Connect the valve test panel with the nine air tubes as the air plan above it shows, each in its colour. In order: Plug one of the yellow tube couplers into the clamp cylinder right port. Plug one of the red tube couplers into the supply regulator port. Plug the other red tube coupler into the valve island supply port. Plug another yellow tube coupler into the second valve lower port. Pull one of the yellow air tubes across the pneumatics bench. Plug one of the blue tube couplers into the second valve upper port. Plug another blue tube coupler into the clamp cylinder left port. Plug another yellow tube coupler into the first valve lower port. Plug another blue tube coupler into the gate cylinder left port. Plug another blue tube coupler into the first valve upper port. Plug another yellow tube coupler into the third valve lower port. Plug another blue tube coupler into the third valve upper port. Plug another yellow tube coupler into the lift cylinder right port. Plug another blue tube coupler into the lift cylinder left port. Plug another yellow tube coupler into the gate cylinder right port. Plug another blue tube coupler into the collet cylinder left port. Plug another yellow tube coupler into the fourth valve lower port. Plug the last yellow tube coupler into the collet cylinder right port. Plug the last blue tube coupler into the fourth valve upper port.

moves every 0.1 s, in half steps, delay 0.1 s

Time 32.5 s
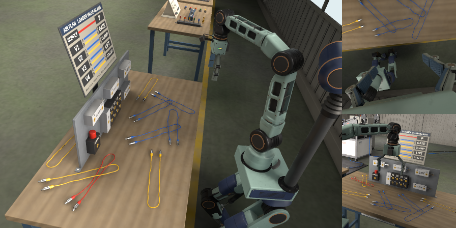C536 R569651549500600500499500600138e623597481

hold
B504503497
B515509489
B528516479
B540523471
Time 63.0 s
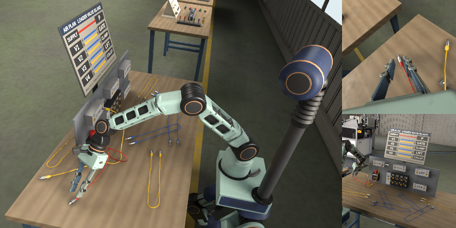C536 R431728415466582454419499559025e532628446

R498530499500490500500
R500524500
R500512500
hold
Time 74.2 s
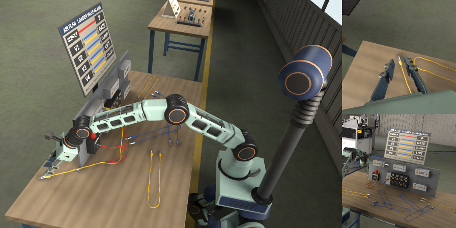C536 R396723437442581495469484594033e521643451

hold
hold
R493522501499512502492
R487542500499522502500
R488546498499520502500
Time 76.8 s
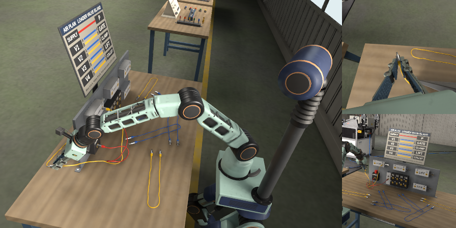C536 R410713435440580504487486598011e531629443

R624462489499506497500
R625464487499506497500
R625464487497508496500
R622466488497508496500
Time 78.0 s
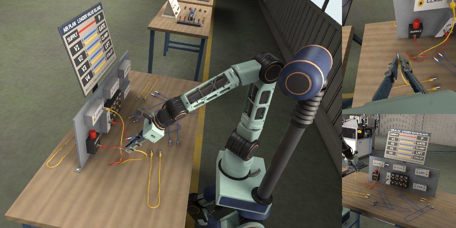C536 R480692450441580506500493600011e597597463

R522500628498506499500e533504545
R520500628498506499500e527506546
R518502628498506499500e521508541
R515506626498506499500e510508537
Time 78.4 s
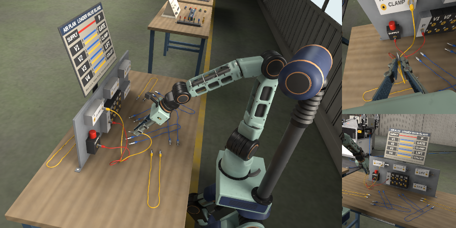C536 R485692478441581506504495600011e605598473

R508512625498506499500e496508537
R498520619498506499500
R491526606500506500500
R481530599500508500500
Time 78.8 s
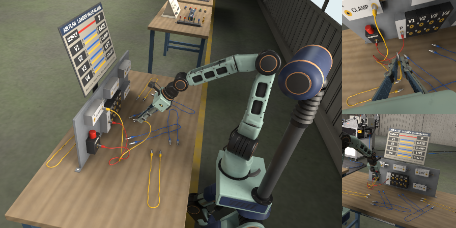C536 R486695504442581506508497600011e605600483

R475538593e461524568
R468546590500506500500
R455554592500508500500
R440558586500508500500
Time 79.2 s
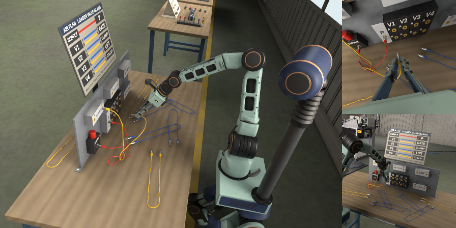C536 R480705524443582508512499599011e597605497

R434556560
R434550539500504500500
R441536521
R454524509
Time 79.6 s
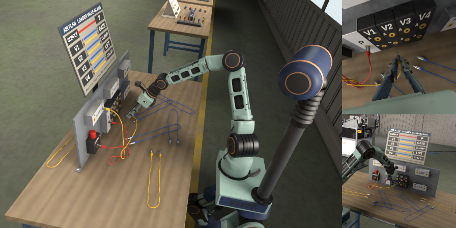C536 R466717536444582508514500599011e582615511

R474508502
hold
hold
hold
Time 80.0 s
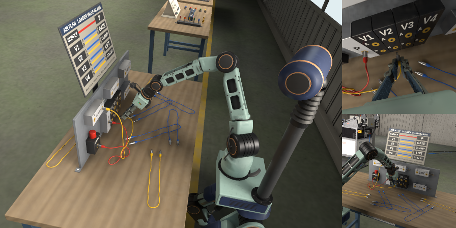C536 R462719536443582509515499599011e576618513

hold
R497500501
R488496501
R479494500499498502500
R481496501
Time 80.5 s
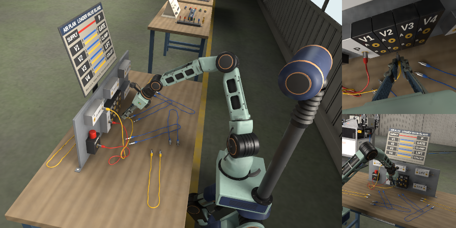C536 R461718537443582509515499599011e575619513

R485498503
R487500502502500501500
R490500502
R490498502
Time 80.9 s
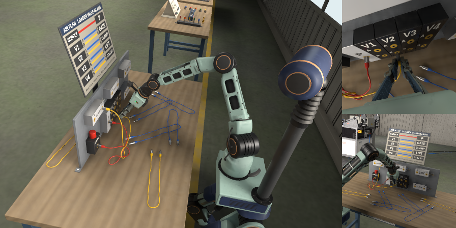C536 R457718537443581508514500599011e573620514

R490498502
R490498502
R493498501
hold
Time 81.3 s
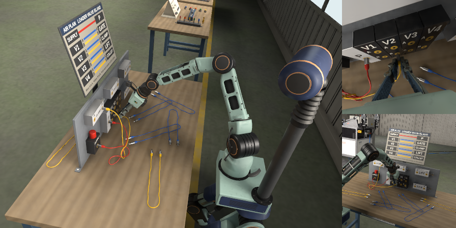C536 R456718537443582509514499599011e572621514

hold
R487498502
R480498503
R476498503
R473496504
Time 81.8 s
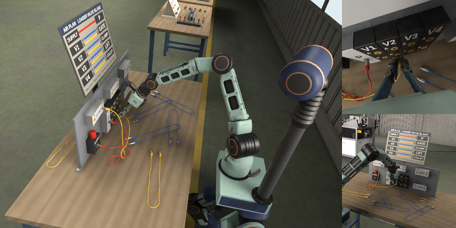C536 R455718537444582508514499599011e571621515

R472496506
R470496505
R469496506
hold
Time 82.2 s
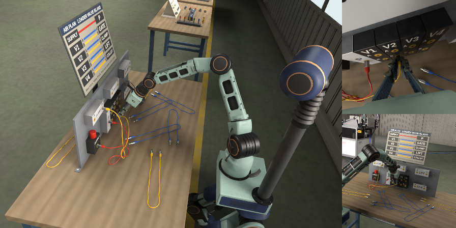C536 R454718537445583508514500599011e569623515

hold
R482498504
R492500502
R497500501
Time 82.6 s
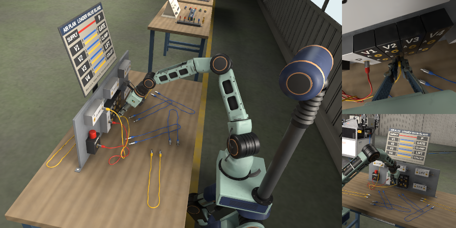C536 R454718537444583508514500599011e569622515

R503500499
R503500499
hold
hold
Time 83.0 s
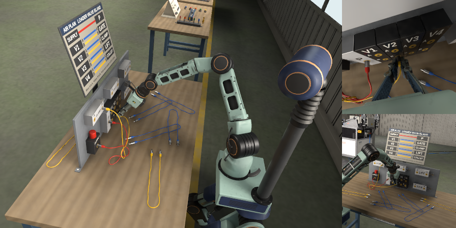C536 R454718537442581509514499599011e571621515

R503500499498500499515
hold
hold
R500500500
hold
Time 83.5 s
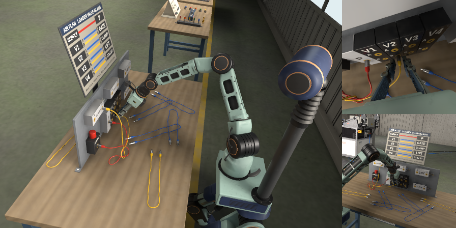C536 R454718537443581508514500599026e571621515

hold
R513486498
R534462496
R559440484502500501500
R578428469502502501500
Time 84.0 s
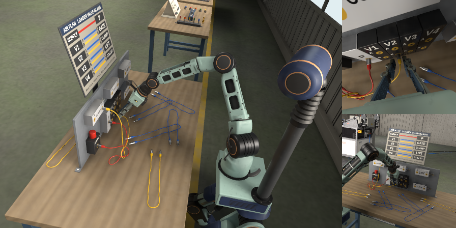C536 R457714537443581508514500599026e575619514

R586432449499504502507
R590444430499504502500e583436404
R575462422499504502500e563446395
R550480427499504502500
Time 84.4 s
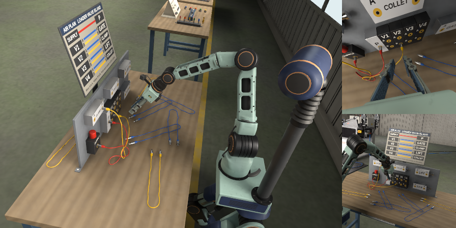C536 R476700527441580511517499599033e593605498

R533490438
R528490440500502500500
R523490428499504502500e526488451
R513492412499504502500e527492462
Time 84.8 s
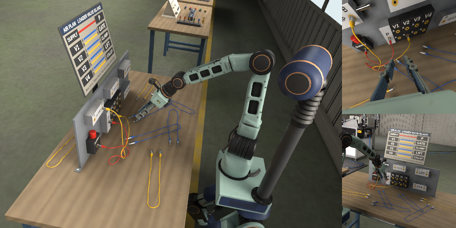C536 R485697512440579513520499598033e600599480

R504492403499504502500e523496469
R494496388501504503500e508496464
R485496374501506503500e494494456
R480498367501506503500e482494457
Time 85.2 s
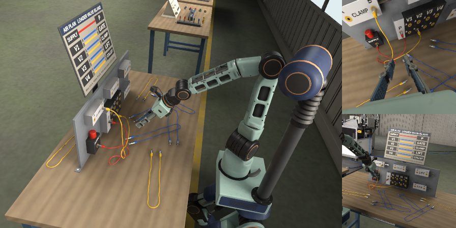C536 R486695492440578515523499597033e604598471

R478500368500506504500
R477500365498506504500
R478500368498506504500
R475500369500506504500
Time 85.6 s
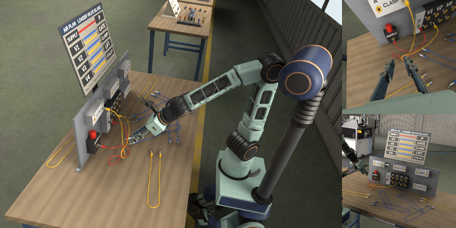C536 R482695463439577519528498596033e599596462

R467502376500506504500
R445506387500504504500
R419512405500504504500
R396516435500506504500
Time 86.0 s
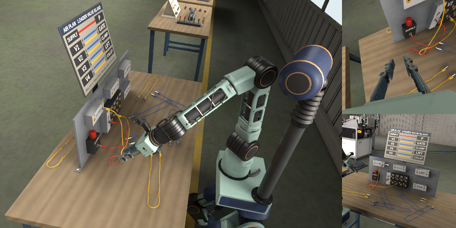C536 R474696436438575523533498594033e586598452

R379520463500506504500e404540433
R374522489500504504500
R369520503500504504500
R368520513500506504500
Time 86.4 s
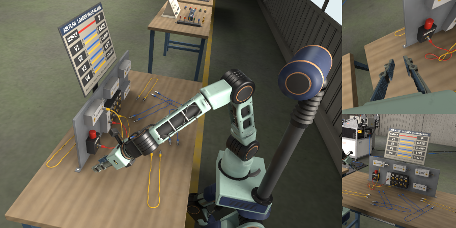C536 R449700426438574527538498593033e564606437

R370518519501506507500
R370516530501504507500
R375514542502504505500
R378514559502504505500
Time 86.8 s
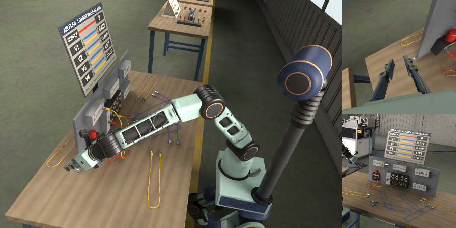C536 R422705429438572530543499591033e543621433

R387520567501504507500
R403536571501504507500
R423556568502504505500
R447564558
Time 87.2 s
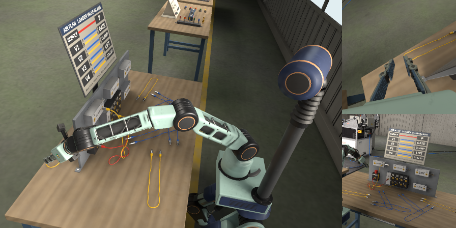C536 R398711442438571534547499588033e525640437

R470556539502500505500
R486532522
hold
hold
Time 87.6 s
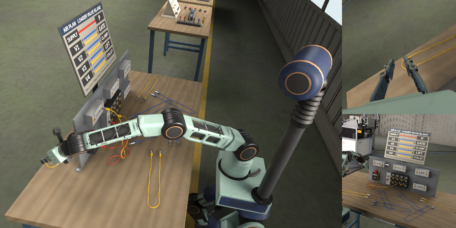C536 R390723450437569535548499588033e518651440

hold
hold
hold
R494524506500500500488
R488546510499500497500
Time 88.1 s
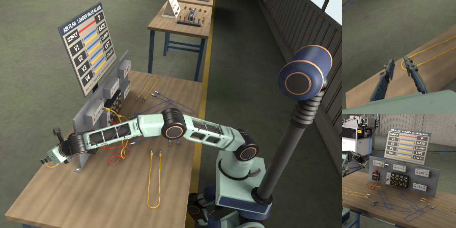C536 R390723450436569535548499588033e518651440

R488554510
R493542505
R500532500
R501524498
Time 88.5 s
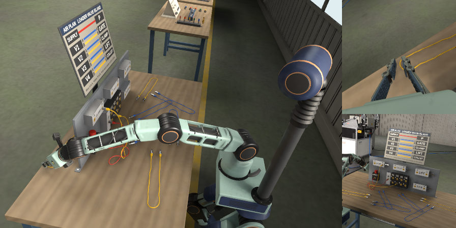C536 R388732452437570535548499588021e515658440

R500512500
hold
hold
R500504500500500500479
hold
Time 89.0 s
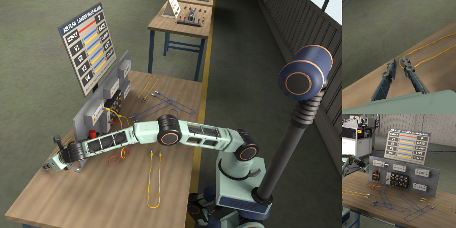C536 R388735452437569535548499588021e515659440

hold
hold
hold
hold
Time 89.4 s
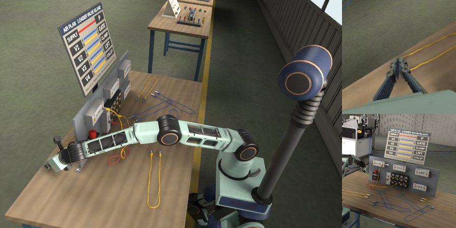C536 R388735452437569535548500588003e515659440

hold
hold
hold
hold
R504478488
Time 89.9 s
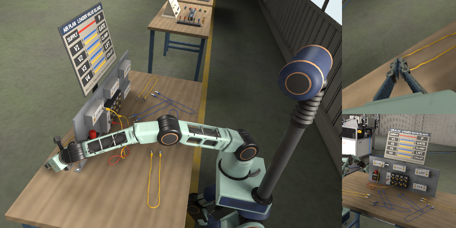C536 R388735452437569535548499588002e515659440

R509452471
R514422453
R519410442
R525398436
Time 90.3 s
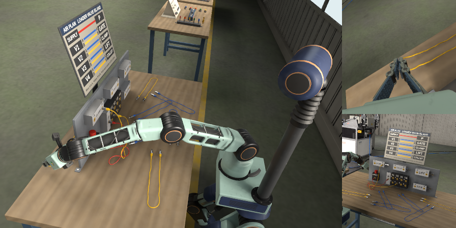C536 R390724445437569535547499588002e518654438

R531394433
R536394433e529454484
R539398432499498497500
R541396431497488494500
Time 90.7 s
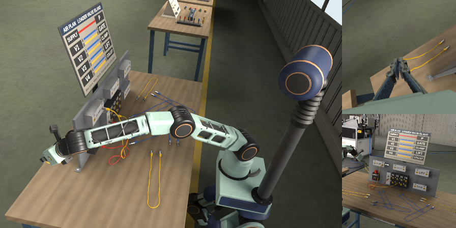C536 R397701430437569534547499588002e524643433

R544398431496476491500
R547398432495468488500
R552404433496466486500
R569420435496466486500
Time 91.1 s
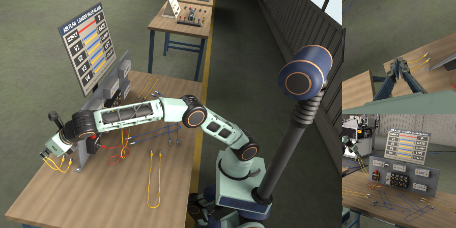C536 R407678415436575520530499595002e532631434

R589440439498464487500
R610464452499464486500
R623488461500464484500
R627512470500464484500
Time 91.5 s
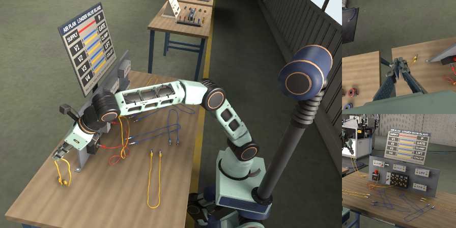C536 R428667403441580503503499600002e546616440

R628526478500466484500
R624540480502466483500
R620550483502464483500
R618564483502464483500
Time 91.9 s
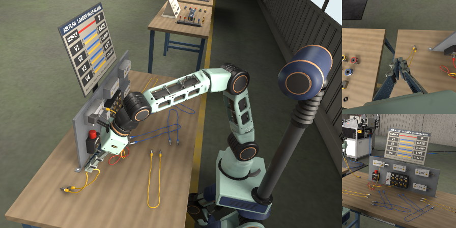C536 R456673398450586489476499597002e564604449

R609572488504466484500
R599584489506464485500
R593592491506464485500
R593598491508464486500
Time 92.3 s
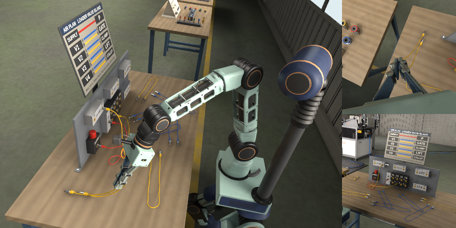C536 R479689395463591480451499587002e576600453

R589594491509466487500
R591594492508466489500
R592596493508464489500
R590592493510464490500
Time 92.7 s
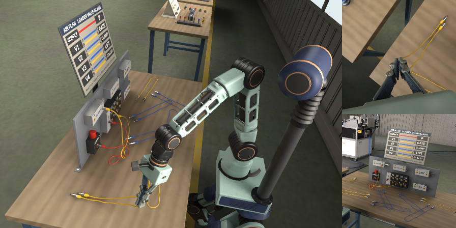C536 R499710393476595478430499572002e577599453

R585590493510466490500
R574576494509472491500
R557558494507478495500
R543544496505484496500
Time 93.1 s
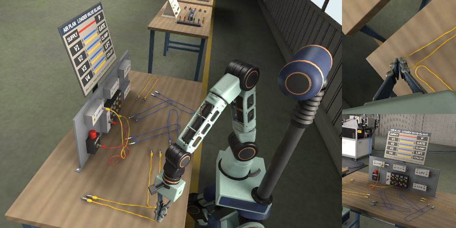C536 R516728392487597481415499553002e573601451

R533534497504490497531
R516516500
R505504498
hold
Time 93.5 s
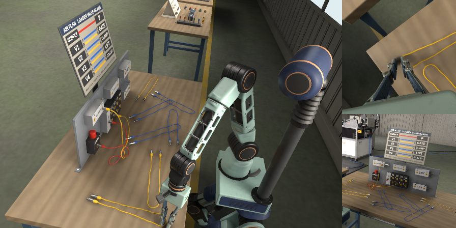C536 R522734392489598482412499548022e570602449

hold
hold
R500496500
R500478500
R500458500
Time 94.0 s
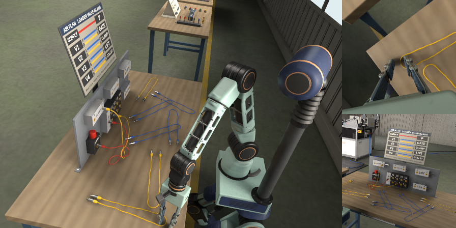C536 R522734392490598482412499548033e570602449

R500448500
R500452500
R500472500
hold
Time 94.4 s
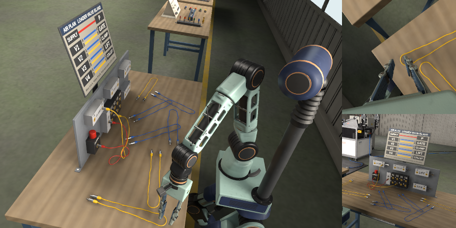C536 R522724392489598482412499548033e578599452

hold
hold
hold
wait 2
R498468504498502499500
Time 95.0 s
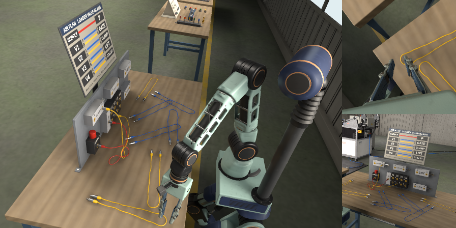C536 R522723392490598482412499548033e579599452

R495436513497506501500
R485430549495510504500
R471442584494512503500
R462456609492512502500
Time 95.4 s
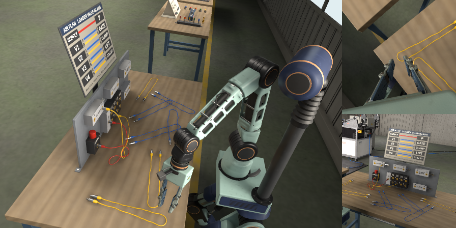C536 R519711399487597480415499553033e589597454

R459466619494514503500
R458474621495514504500
R459476619495514504500
R458476621495514504500
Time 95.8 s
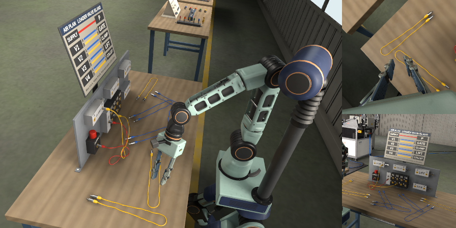C536 R510703424482595476421500561033e600597456

R457476622495514504500
R457478622495514504500
R457478618495514504500
R457478620497514505500
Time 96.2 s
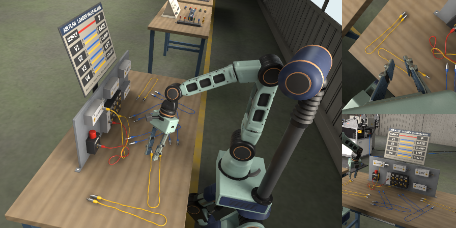C536 R501698450476593474427501569033e598596458

R456482621496516507500
R457492620496516507500
R455502619496514507500
R454516616497514505500
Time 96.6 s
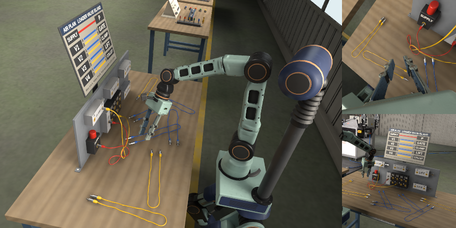C536 R491695477469591473435500576033e590597463

R454528616497514505500
R454542611496514507500
R455556605497514510500
R460572588498514508500
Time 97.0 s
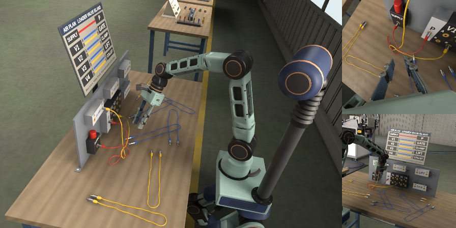C536 R481702502463589473443501582033e574601473

R469584572498514508500
R481584540499510506500e456530535
R492572514500508504500
R497544496
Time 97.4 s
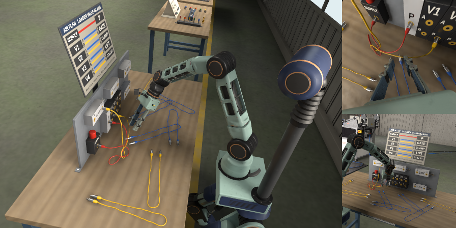C536 R476720515457586474450501586033e562609485

R501514498
hold
hold
R517506507501498498488
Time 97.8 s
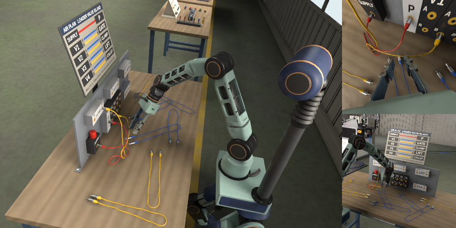C536 R476723515456586475451500587033e560610486

R531516514
R521528511
R504536502502498501500
R496536495
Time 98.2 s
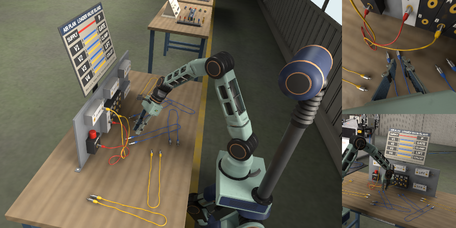C536 R480728517457587475450500587021e561610488

R497528496
R501524498
R499518502
R490510497
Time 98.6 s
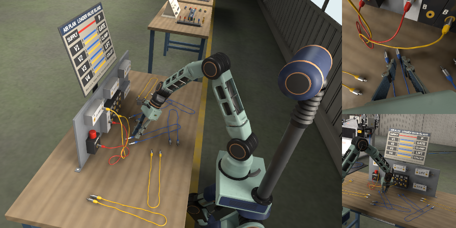C536 R480734516457587475449499586021e558613490

R482502491
R480502487
R482502488
R483504489
